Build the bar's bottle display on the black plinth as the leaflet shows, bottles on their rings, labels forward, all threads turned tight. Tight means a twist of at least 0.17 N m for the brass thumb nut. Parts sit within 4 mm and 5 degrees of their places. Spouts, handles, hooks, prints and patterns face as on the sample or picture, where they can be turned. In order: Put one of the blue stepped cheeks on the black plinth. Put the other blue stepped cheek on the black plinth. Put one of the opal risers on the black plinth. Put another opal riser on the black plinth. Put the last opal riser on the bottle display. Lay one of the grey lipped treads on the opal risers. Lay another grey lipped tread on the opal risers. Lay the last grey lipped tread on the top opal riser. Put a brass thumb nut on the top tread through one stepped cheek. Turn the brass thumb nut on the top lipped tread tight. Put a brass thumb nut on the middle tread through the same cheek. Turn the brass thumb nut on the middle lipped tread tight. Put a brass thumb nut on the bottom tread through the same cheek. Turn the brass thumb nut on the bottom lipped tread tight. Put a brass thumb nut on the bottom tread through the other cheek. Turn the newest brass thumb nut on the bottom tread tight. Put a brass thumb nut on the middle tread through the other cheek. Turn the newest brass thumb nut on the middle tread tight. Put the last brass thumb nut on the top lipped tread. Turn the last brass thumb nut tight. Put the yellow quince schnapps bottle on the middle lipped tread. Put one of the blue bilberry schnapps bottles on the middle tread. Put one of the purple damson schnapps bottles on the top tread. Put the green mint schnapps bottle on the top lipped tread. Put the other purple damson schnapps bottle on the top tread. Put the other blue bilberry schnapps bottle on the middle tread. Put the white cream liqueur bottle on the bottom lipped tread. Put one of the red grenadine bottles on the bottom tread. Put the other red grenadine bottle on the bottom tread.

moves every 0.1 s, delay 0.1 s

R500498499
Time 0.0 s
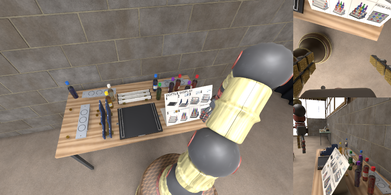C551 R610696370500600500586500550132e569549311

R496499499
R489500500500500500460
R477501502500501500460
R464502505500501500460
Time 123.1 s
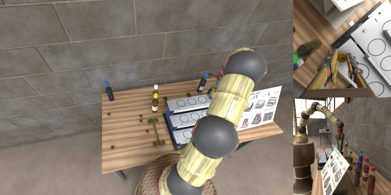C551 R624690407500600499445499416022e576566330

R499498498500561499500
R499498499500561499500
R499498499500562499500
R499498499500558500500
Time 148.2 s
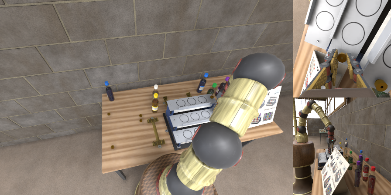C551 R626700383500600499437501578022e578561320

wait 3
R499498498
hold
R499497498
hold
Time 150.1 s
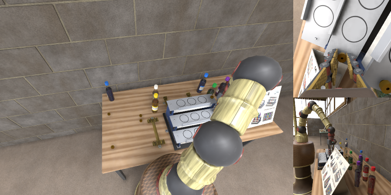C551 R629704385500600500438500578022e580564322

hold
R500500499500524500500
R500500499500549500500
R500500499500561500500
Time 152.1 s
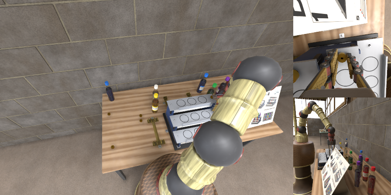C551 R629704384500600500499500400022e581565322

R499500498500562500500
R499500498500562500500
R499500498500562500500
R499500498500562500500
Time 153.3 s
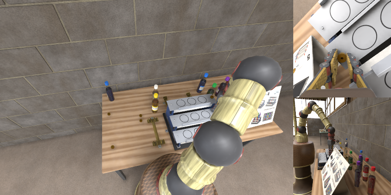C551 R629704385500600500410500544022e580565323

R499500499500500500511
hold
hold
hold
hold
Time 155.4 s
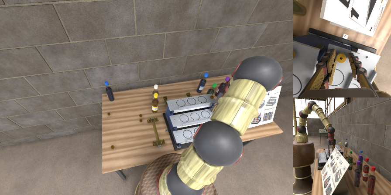C551 R629704384500600500563500423033e581565322

R499498499500438500500
R500498500500439500500
R499498499500439500500
R499498499501439500500
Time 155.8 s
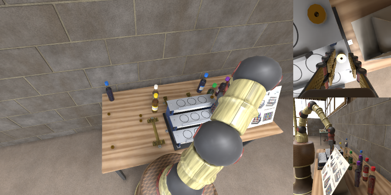C551 R629704384500600499600500502033e581565322

R499498499501439500500
R500498499500439500500
R500498499500439499500
R499499499500443499479
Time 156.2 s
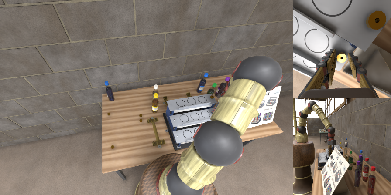C551 R629704385499600500561501579033e581565322

R499498499500463500500
hold
hold
hold
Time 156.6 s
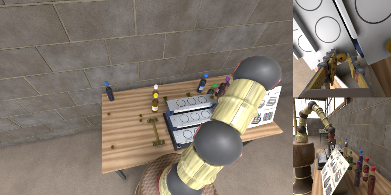C551 R629704385500600499522501598025e581565322

R499498499501500500500
hold
hold
hold
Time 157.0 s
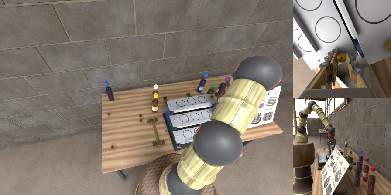C551 R629704385500600500522500598022e580565322

hold
R499498499500504500500
R500498499500525500500
R500498498500548500500
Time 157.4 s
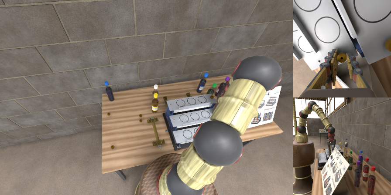C551 R629704385500600500527500596022e580565322

R500498498500559500500
R500498498500561500500
R500498499500561500500
R500498499500561500500
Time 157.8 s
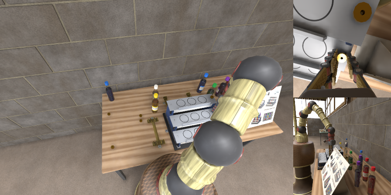C551 R629704384500600500590500543022e581565322

R500498499500561500500
R500498498500562500500
R500498498500562500500
R500498498500561500500
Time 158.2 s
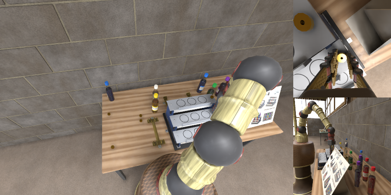C551 R629704384500600500590500456022e581565322

R500498498500561500500
R500498498500561500500
R500498498500562500500
R500498498500562500500
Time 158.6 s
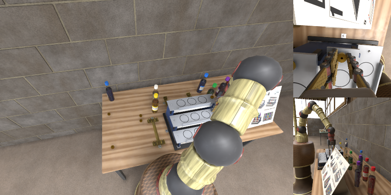C551 R629704384500600500521500402022e581565322

R500498498500561500500
R500498498500561500500
R500498498500561500500
R500498498500561500500
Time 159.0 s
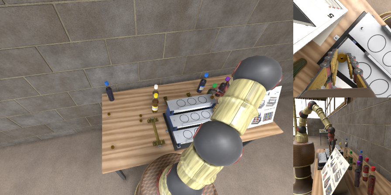C551 R629704384500600500437500423022e581565322

R500498498500562500500
R500498498500562500500
R500498499500561500500
R500498499500557500500
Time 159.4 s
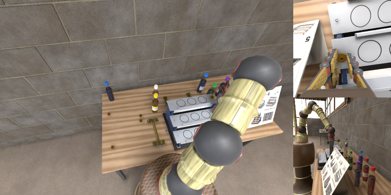C551 R629704384500600500400500502022e581565322

R499498498500537500500
hold
R499498498
hold
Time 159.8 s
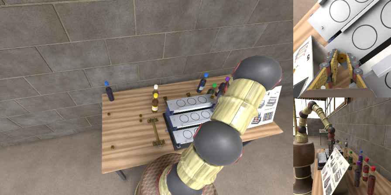C551 R628704384500600500410500544022e580565322

R499498498500500500511
hold
hold
hold
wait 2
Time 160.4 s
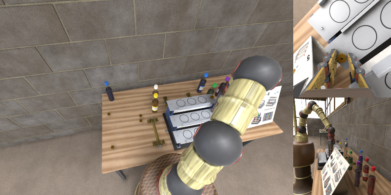C551 R628704384500600499410500544032e580565322

R500498499501496500500
R500498499501475500500
R500498498500452500500
R500499498500441500500
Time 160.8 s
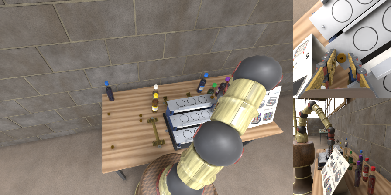C551 R628704384500600500405500530033e580564322

R500498499500439500500
R500498498500439500500
R500498498500439500500
R500498498501439500500
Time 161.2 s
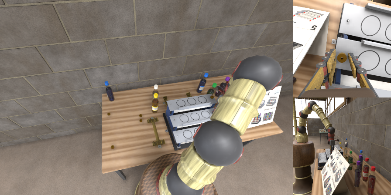C551 R629704384500600500416499446033e581565322

R500498499501438500500
R500498499500438500500
R500499499500439500500
R500498499500439500500
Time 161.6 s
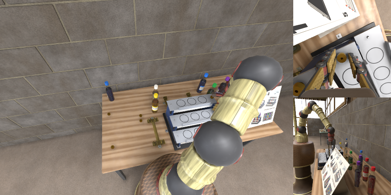C551 R629704384500600500490500400033e581565322

R500498499500439499500
R500498499500439499500
R500498499500439500500
R500498499500439500500
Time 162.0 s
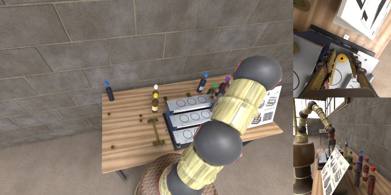C551 R629704384500600500572500430033e580565322

R500498499500439500500
R499498499500438500500
R499498500500438500500
R499498500500439500500
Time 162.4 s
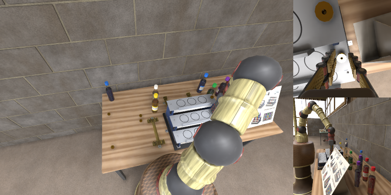C551 R629704384500600500599500513033e581565322

R500498499500439500500
R500498499501439500500
R499499498501443500479
R499498498500464500500
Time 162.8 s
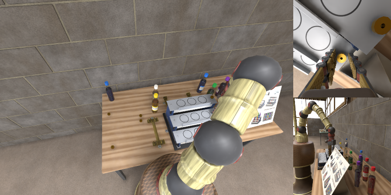C551 R629704385500600500542500591033e581565322

R499498499500486500500
hold
hold
hold
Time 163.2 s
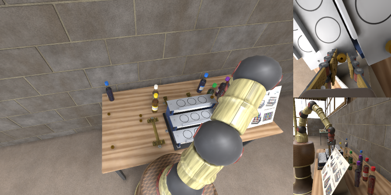C551 R629704385499600500521500598023e581565322

hold
hold
hold
hold
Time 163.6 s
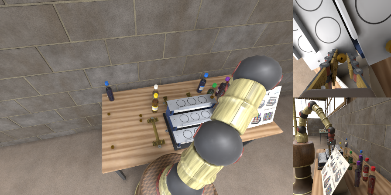C551 R629704385499600500522500598022e581565323

R500498499500504500500
R500498499500525500500
R501498499500547500500
R501498498500559500500
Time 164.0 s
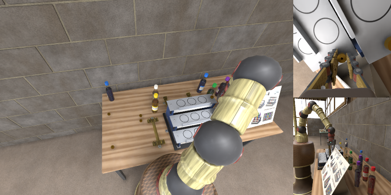C551 R629704385500600500536500593022e581565323

R501498498500561500500
R501498498500561500500
R500498498500561500500
R500498498500562500500
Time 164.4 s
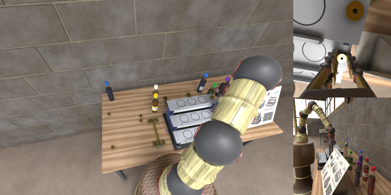C551 R629704384500600500595500532022e581565322

R500498498500562500500
R500498498500561500500
R500498498500561500500
R499498498500561500500
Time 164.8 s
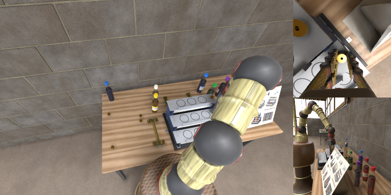C551 R629704384500600500584500446022e581565322

R499498498500561501500
R499498498500561501500
R499498498500562500500
R499498498500562500500
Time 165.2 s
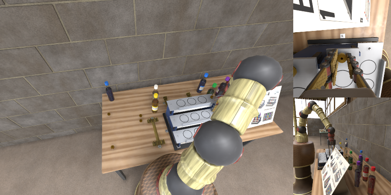C551 R629705384500600500510500401022e581565322

R499498498500561500500
R499498499500561500500
R499498499500561500500
R499498499500562500500
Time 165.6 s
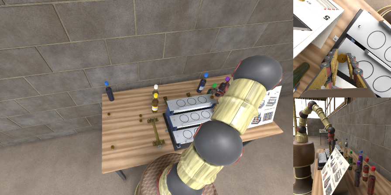C551 R629705384500600500428500430022e581564322

R499498499500562500500
R499498499500561500500
R499498499500557500500
R500498499500536500500
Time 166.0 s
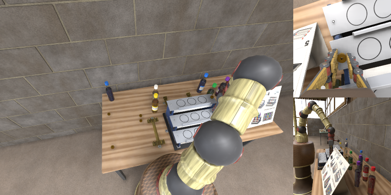C551 R628705384500600500401500513022e581564322

R500498499500514500500
hold
hold
R500498499500500500511
